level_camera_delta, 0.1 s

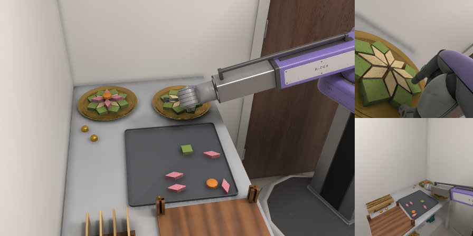R 70 885 1234, 7 94 33, 19 -34 92, 22, tips 14 19 122, 15 76 123, 7 36 87, -9 31 78, -19 32 70. Camera 1753, 1 61 79, 100 -2 0

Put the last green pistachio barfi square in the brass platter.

R499487463495493501502t500499500i500501500m500500500r500501500l500500500
